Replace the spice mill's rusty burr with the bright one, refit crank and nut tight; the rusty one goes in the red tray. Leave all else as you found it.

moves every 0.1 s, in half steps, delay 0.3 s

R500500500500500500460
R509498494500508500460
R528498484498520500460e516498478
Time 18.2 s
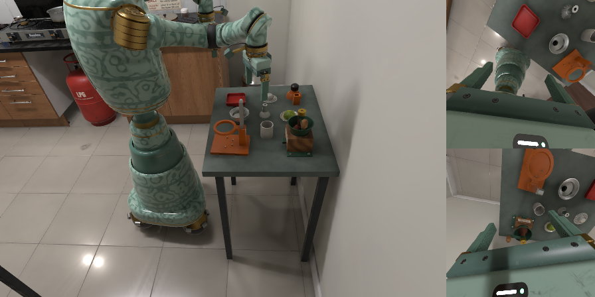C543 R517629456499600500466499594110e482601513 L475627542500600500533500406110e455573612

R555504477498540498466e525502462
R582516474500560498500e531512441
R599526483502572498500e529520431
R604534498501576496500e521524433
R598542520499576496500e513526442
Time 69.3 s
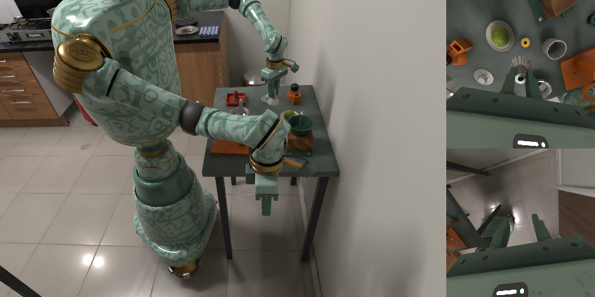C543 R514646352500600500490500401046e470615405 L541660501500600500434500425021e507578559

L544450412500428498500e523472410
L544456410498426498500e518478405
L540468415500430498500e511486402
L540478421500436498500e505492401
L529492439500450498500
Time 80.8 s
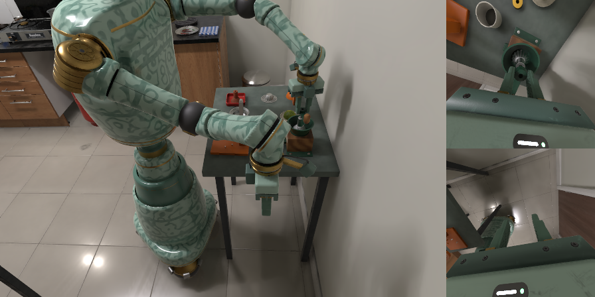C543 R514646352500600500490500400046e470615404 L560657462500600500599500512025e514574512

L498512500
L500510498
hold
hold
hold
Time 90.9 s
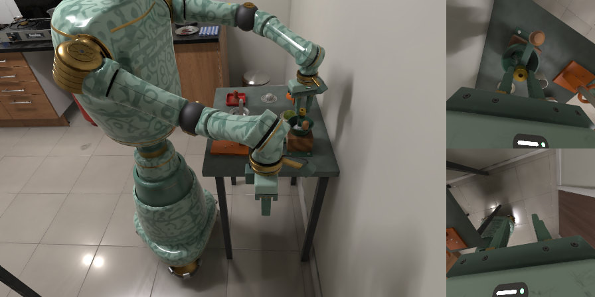C543 R513645352500600500490500400046e470615405 L560657463500600500400500505028e514588517

L502502502500612500500
L502502502500612500500
L502502502500612500500
L502502502500612500500e500506498
L502502502500612500500
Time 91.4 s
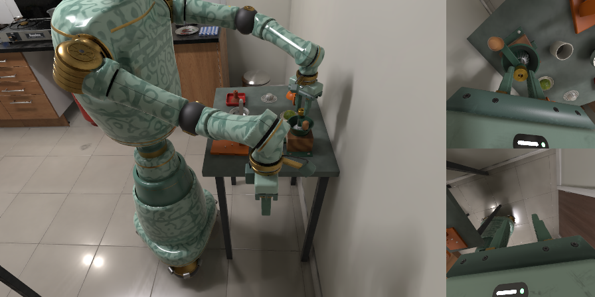C543 R513645352500600500490500400046e470615405 L559657463500600500454500589028e513591518

L502502502502614500500
L502502500502614500500
L502502500500612500500
L502502500500604500500
L502502500500566500500
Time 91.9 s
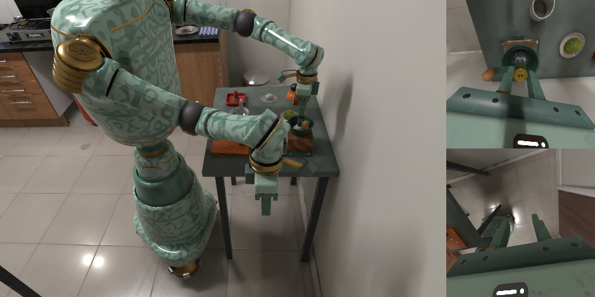C543 R513645352500600500490500400046e470615405 L559658463500600500555500584028e512593518

L502500500500524500500
hold
hold
L502504498500486500510
L500506498500464500500e501494496
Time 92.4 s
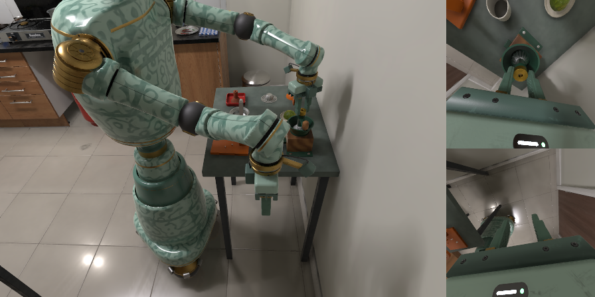C543 R513645352500600500490500400046e470615404 L559658463500600500592500538028e512595518

L500506498500432500500
L500498500500404500500
L498498500500392500500
L498498500502388498500
L498500500502388498500e504486501
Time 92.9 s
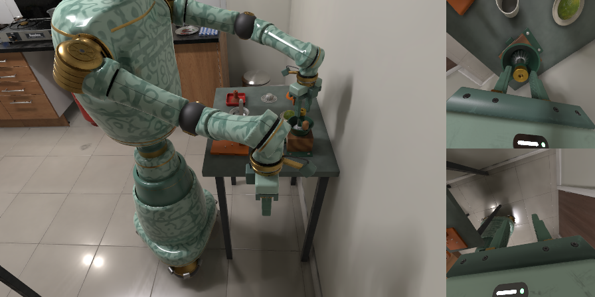C543 R514646352500600500490500400046e470615404 L560659463500600500572500569038e512594517

L498498500500388500500
L500498502500388500500
L500498502500388498500
L498498500500390498500
L498500500500388500500e502486500
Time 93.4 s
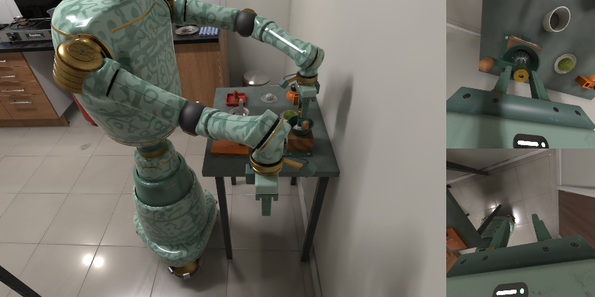C543 R514646352500600500490500400046e470615404 L560658463500600500477500597038e513591517

L498500500500388500500
L500498500500388500500
L498498500500388500500
L498500500500388500500
L498500500500390500500e501484496
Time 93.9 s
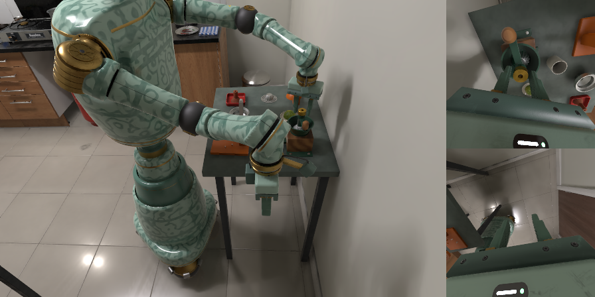C543 R514646352500600500490500400046e470615405 L560658463500600500404500529038e514589517

L500498500502390498500
L500498500502388498500
L498500500500388500500
L498498500498388500500
L498498500500388498500e504482497
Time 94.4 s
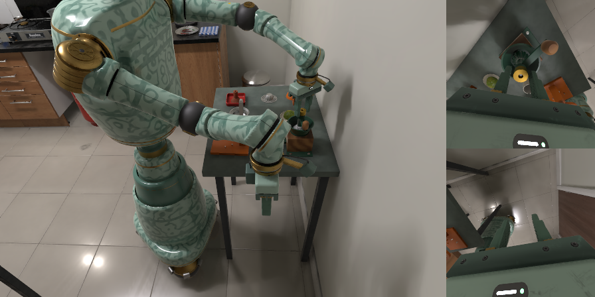C543 R513646352500600500490500400046e470615404 L560659463500600501427501432038e514585516

L498498500500388500500
L500498500500396500500
L500498502500436500500
L498500502500478500500
hold
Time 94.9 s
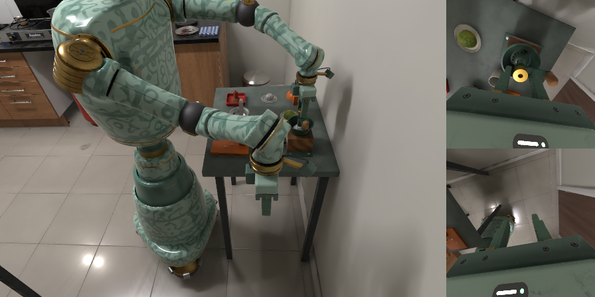C543 R514645352500600500490500400046e470615405 L560658463500600500522500402038e514582515

hold
L500498500500516500462
L500498500500536500500
L498498500500568500500e500502502
L498498500500596500500
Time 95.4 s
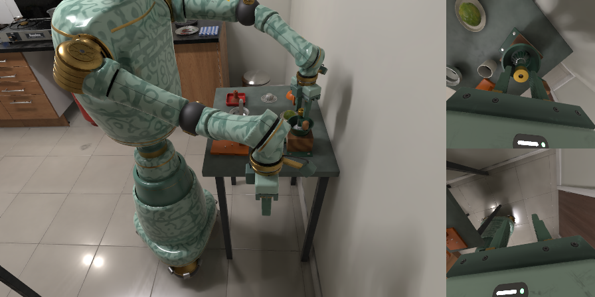C543 R514645352500600500490500400046e470615405 L560659463500600500539500408037e514582515

L498498500500608500500
L498498500500612500500
L498498500500612502500
L498498500500612502500e498510500
L498498500500612502500
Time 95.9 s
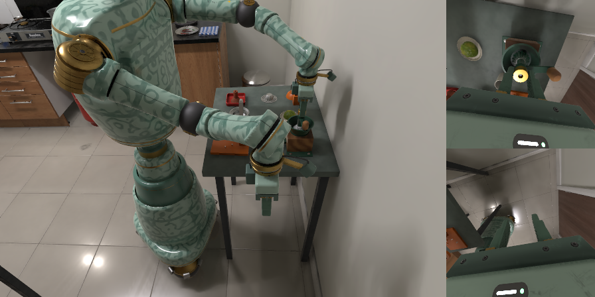C543 R514646352500600500490500400046e470615405 L560659463500600500464500407028e514585517

L498498500500612502500
L498498500498610502500
L498498500498612502500e498508500
L498498500500612502500
L498498500500610502500
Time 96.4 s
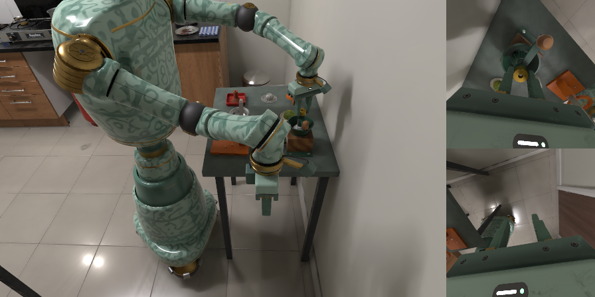C543 R514646352500600500490500400046e470615405 L560659463500600500401500485028e514588517

L498498500500612502500
L498496500500612502500
L498496500500612502500
L498496500500612502500e500504498
L498496500500612502500
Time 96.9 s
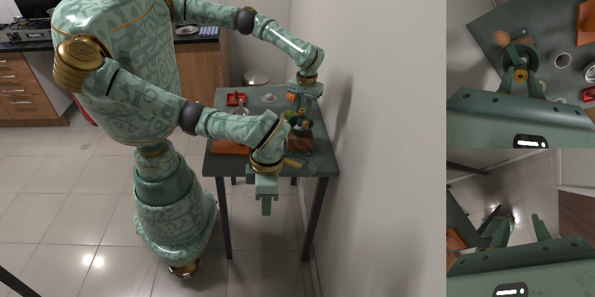C543 R514646352500600500490500400046e470615404 L560659463500600500437500578028e513591518

L498496500500612502500
L498496500500612502500
L498496500500610500500
L498496500500612500500e502502498
L498496500500604500500
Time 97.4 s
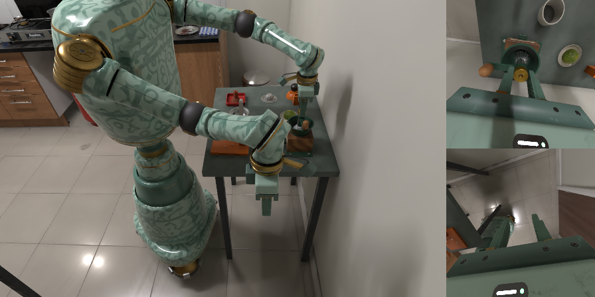C543 R514646352500600500490500400046e470615404 L560659463500600500536500593028e512594518

L498496500500566500500
hold
hold
hold
hold
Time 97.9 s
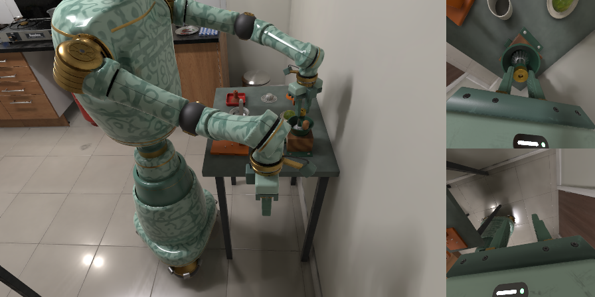C543 R514646352500600500490500400046e470615404 L560659463500600500592500538028e512595518

hold
L498494500
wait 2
L498494500500486500510
L498494500500464500500
L498496500502432500500
L498500502500404500500
L500500500500392500500
L498500500500388500500e504486499
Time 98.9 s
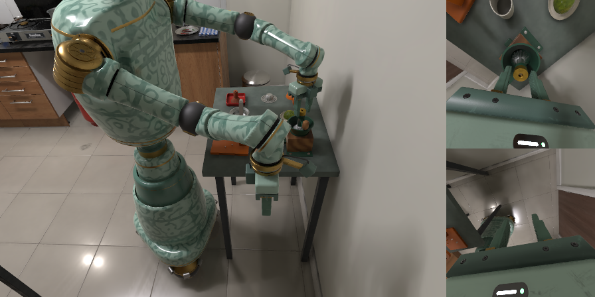C543 R513645352500600500490500400046e470615404 L559658463500600500579500562038e512594517

L498498500500388500500
L498498502500388498500
L498500500500388500500
L500498500500388500500
L500498500502388500500e501486496
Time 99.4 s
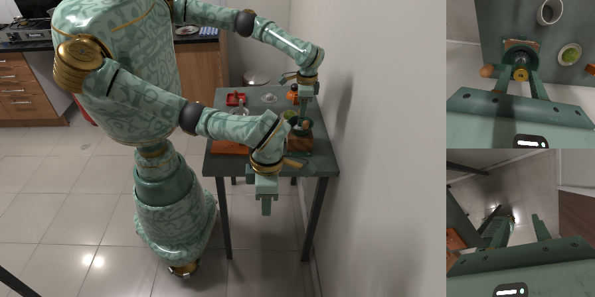C543 R513646352500600500490500400046e470615404 L560658463500600500498500600038e513592518

L498498500502388500500
L498498500500388500500
L498498500500390498500
L498500502500390498500e504484501
L498500500500388500500
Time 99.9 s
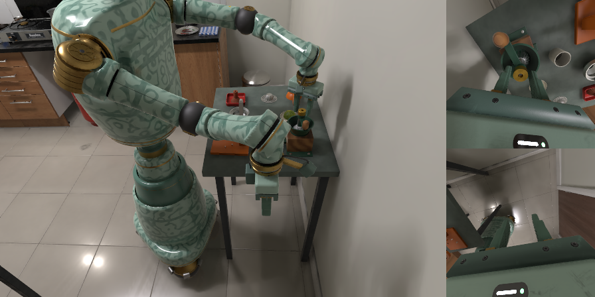C543 R514646352500600500490500400046e470615404 L559658463500600500412500548038e513589517

L500498500500388500500
L500498500500388500500
L498498500500388500500
L498498500500388500500e501482496
L498500500500388500500
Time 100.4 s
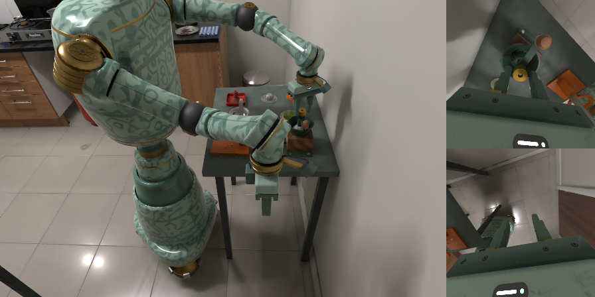C543 R514646352500600500490500400046e470615405 L560658463500600500414500448038e514586517

L500498500500390498500
L498498500502390498500
L498498500500396500500
L498500500500434500500
L500500500500476500500
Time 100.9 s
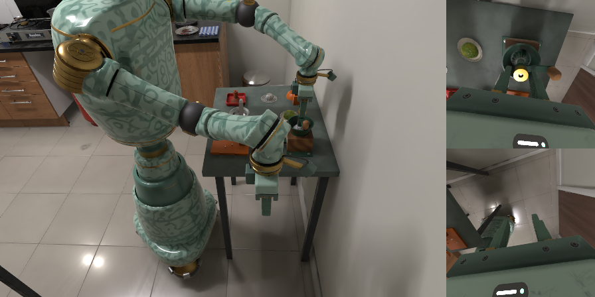C543 R514646352500600500490500400046e470615404 L560658463500600500502500400038e514582516

L500498500
hold
hold
hold
L498500500
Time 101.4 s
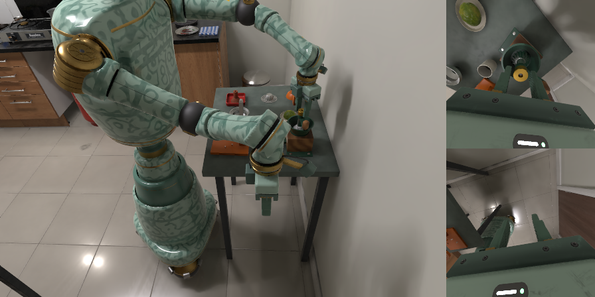C543 R514646352500600500490500400046e470615404 L560658463500600500540500408038e514581515

L500502500
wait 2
L498498500
hold
L498498502500508500462
L500500500500522500500
L498500502500550500500e500500502
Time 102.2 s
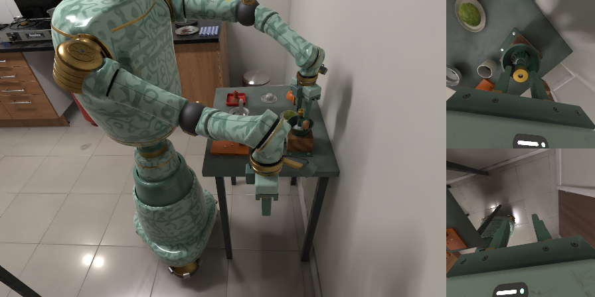C543 R514646352500600500490500400046e470615404 L560658463500600500540500408038e514582515

L498500502500584500500
L500500500500604500500
L500500500500612502500
L500500500500612502500
L500500500500612502500e496508503
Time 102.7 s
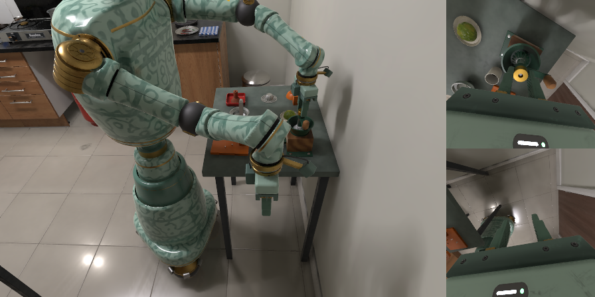C543 R514646352500600500490500400046e470615404 L560658463500600500494500400028e514583516

L500500500500612500500
L500500500500612500500
L500498500500612502500
L500498500500612502500
L500498500500612502500
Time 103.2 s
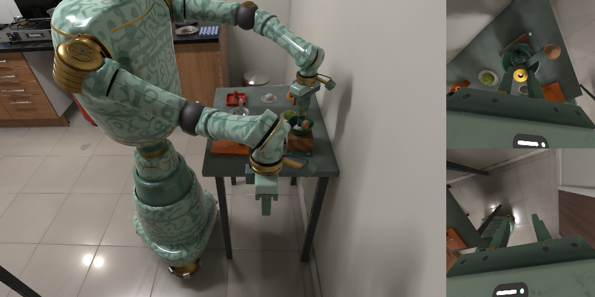C543 R513645352500600500490500400046e470615404 L560658463500600500411500455028e514587517

L498498500498612502500e500506500
L498498500500610502500
L498498500500610502500
L498498500500612502500
L498498500500612502500
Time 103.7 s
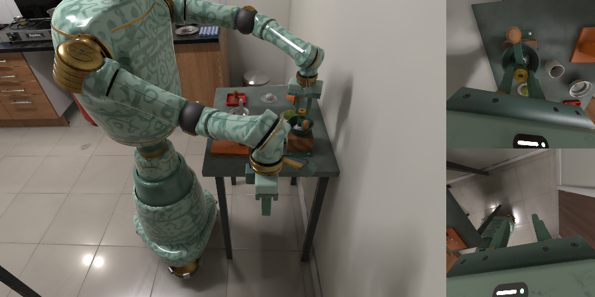C543 R514645352500600500490500400046e470615404 L560659463500600500417500555028e513590518

L498498500500612502500e500506498
L498498500500612502500
L498498500500612502500
L498498500500612500500
L498498500500612500500
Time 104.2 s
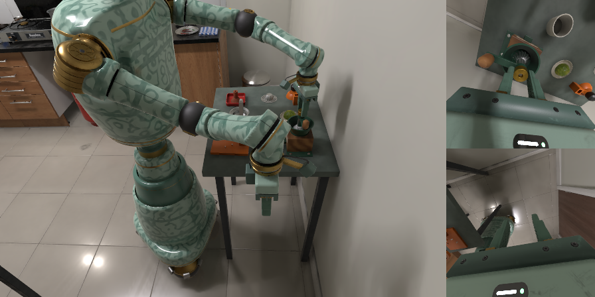C543 R514646352500600500490500400046e470615405 L560659463500600500506500600028e513593518

L500498500500610500500e499502496
L500498500500586500500
L500498500500542500500
hold
L500496500500502500500
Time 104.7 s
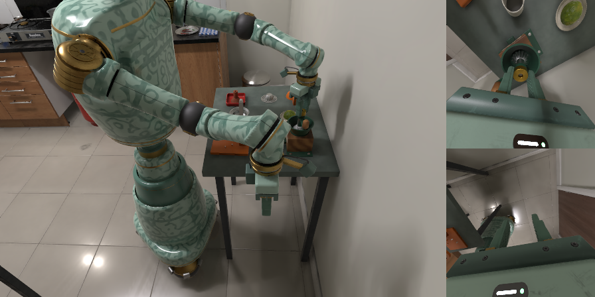C543 R513645352500600500490500400046e470615404 L560659463500600500591500543028e512595517

hold
hold
L500498500500484500510
L500498500500462500500
L498498500500430500500
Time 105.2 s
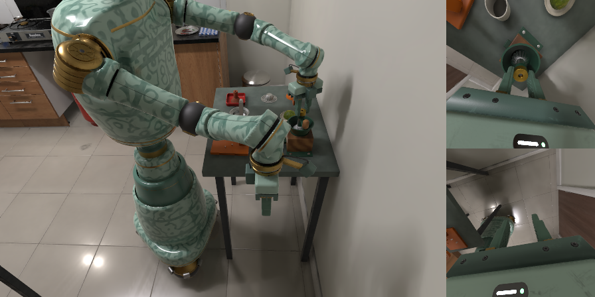C543 R514646352500600500490500400046e470615404 L560659463500600500593500537028e512595518

L498498500500404500500
L498498500500392500500
L498500500500388500500e504488499
L498500500502388500500
L500498502502388500500
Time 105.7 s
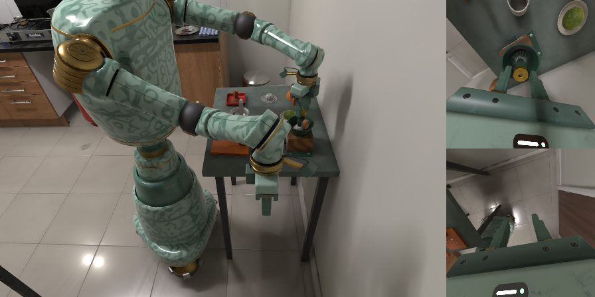C543 R514646352500600500490500400046e470615404 L560658463500600500557500582038e512594518

L498498500500388498500
L498498500500388498500
L498500502500390500500e502486500
L500498500500390500500
L500498500500388500500
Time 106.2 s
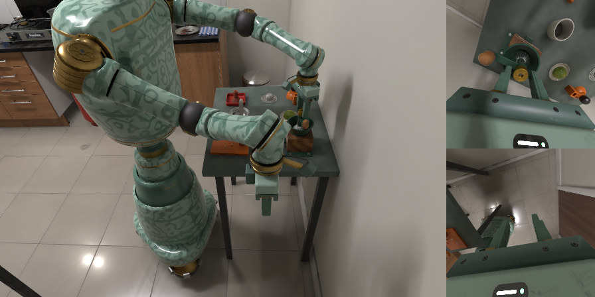C543 R514646352500600500490500400046e470615404 L560658463500600500457500590038e513591518

L498498500500388500500
L498500500500388500500
L498500500500388498500e506484497
L498498500502388498500
L500498500500388500500
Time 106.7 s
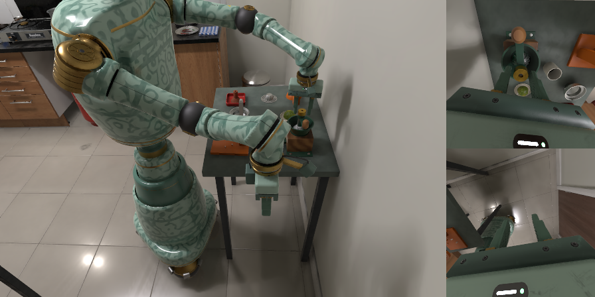C543 R514646352500600500490500400046e470615404 L560658463500600500400500508038e513589517

L498500500500388500500
L498498500500390500500
L498498500500390500500e501482496
L498498500500388500500
L500498500500388498500
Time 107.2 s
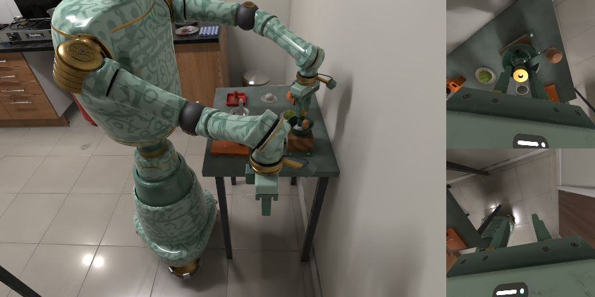C543 R514646352500600500490500400046e470615404 L560659463500600500443500418038e514585516

L498500500500388498500
L498498502500388500500
L500498500500396500500e500484492
L500500500500436500500
L500498500500478500500
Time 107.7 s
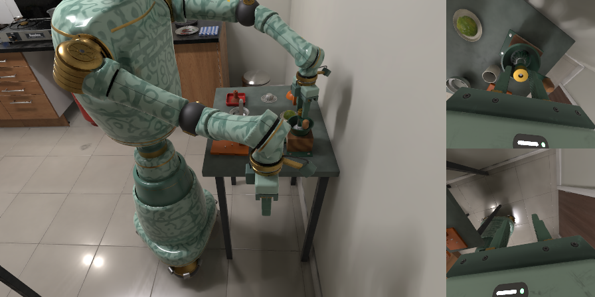C543 R514646352500600500490500400046e470615404 L560659463500600500543500410038e514581515

hold
hold
L498500500500516500462
L498500500500536500500
L498498500500568500500
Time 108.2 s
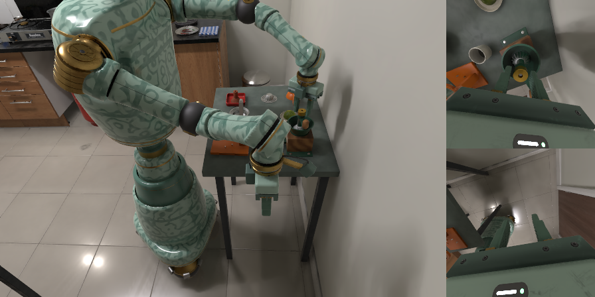C543 R514645352500600500490500400046e470615405 L560658463500600500574500433038e514580514

L498498500500596500500
L498498500500608500500
L498498500500612502500e496510503
L498498500500612502500
L498498500500612502500
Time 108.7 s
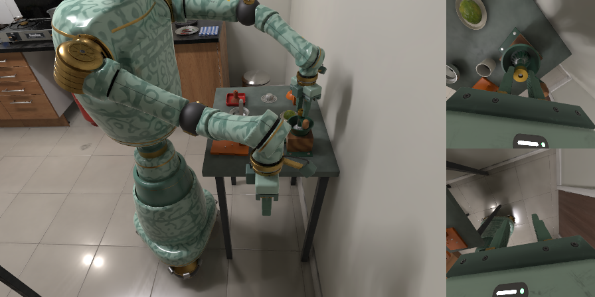C543 R514646352500600500490500400046e470615405 L560659463500600500525500403027e514583516

L498498500500612500500
L498498500500612500500
L498498500500612500500e498506502
L498498500500612502500
L498498500500612502500
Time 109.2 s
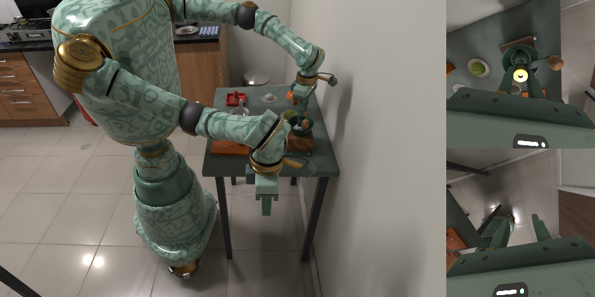C543 R514646352500600500490500400046e470615404 L560659463500600500429500430027e514587517

L498498500500612500500
L498498500500612502500
L498496500500610502500
L500496500500612502500e498504500
L500496500500612502500
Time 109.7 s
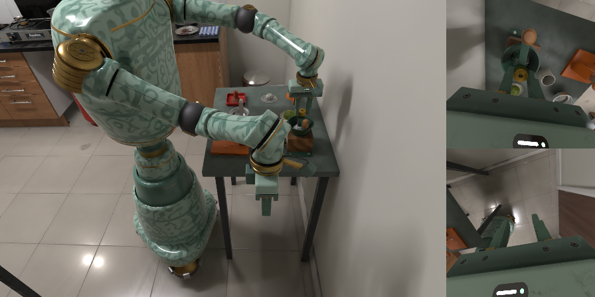C543 R514646352500600500490500400046e470615404 L560659463500600500404500527027e513590517

L500496500500612502500
L500496500500612502500
L500496500500610502500
L500496500500612502500e500504498
L500496500500612502500
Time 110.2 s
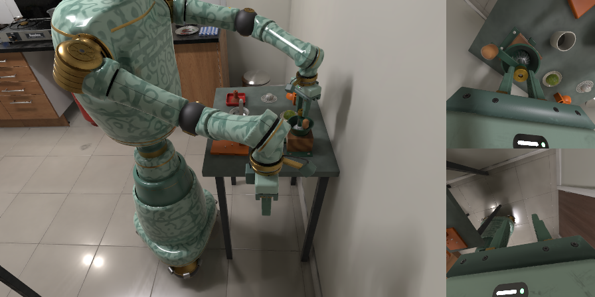C543 R514645352500600500490500400046e470615404 L560659463500600500475500597027e513592518

L500496500500614500500
L498496500500616500500
L498498502500606500500
L498498502500568500500
hold
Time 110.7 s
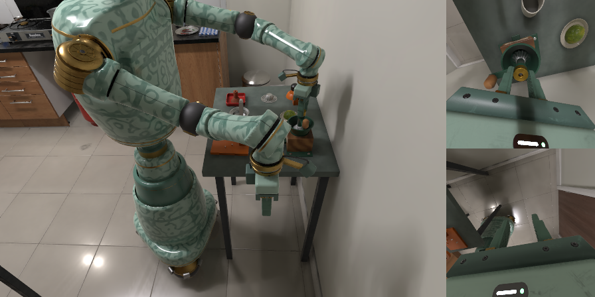C543 R514646352500600500490500401046e470615405 L560659463500600500570500571028e512595517

L500498500500506500500
hold
hold
L500498500500500500540
L500494502500500500540
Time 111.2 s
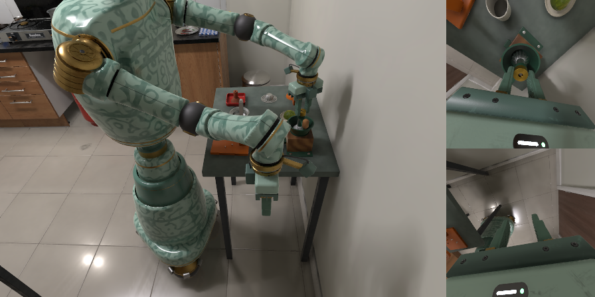C543 R514646352500600500490500400046e470615405 L560659463500600500592500538028e512596517

L498478500500502500534
L496460503e507474513
L490448520
L479444541
L468454567
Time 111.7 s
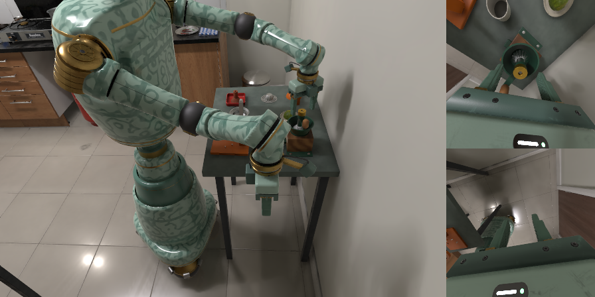C543 R514646352500600500490500400046e470615405 L560654463500600500593500537070e513593519

L462466587
L456480596
L453490595500498502500
L458496586
L464498574
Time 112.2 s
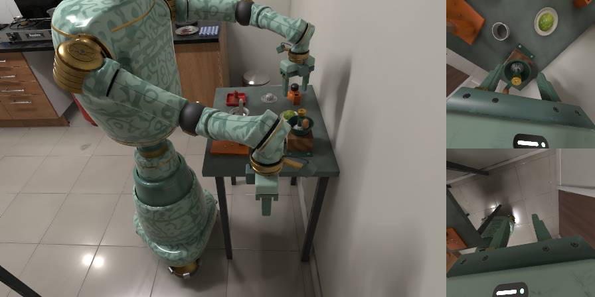C543 R514646352500600500490500400046e470615404 L552643481501600500593499537070e512588543

L474500554
L483502536
L491500518
hold
hold
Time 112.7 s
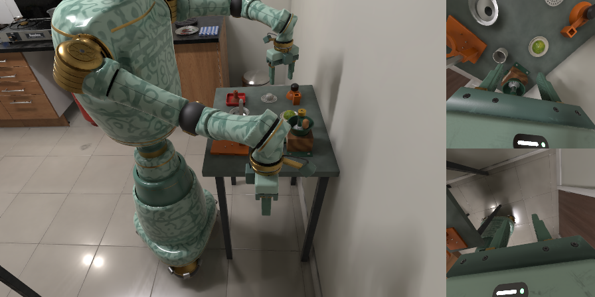C543 R513645352500600500490500400046e470615404 L544643498500600500593500538070e506587561

hold
L498500500
hold
hold
hold
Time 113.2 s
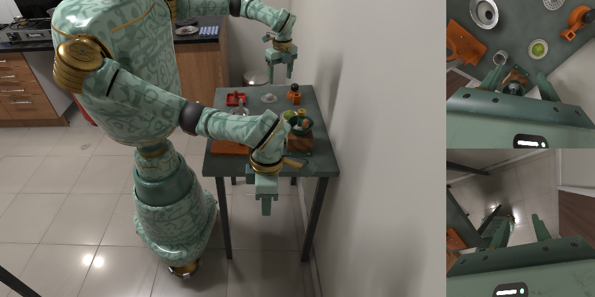C543 R514645352500600500490500400046e470615404 L544643499500600500592500538070e505587561

hold
hold
hold
hold
hold
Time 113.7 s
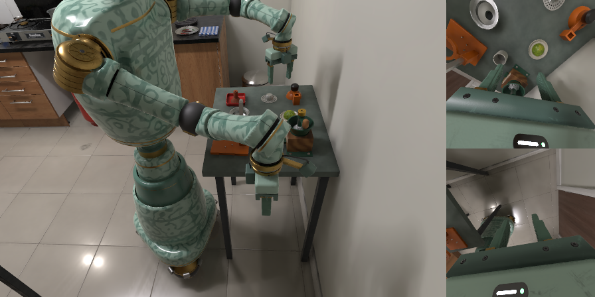C543 R514646352500600500490500400046e470615404 L544643499500600500592500538070e505587561

done
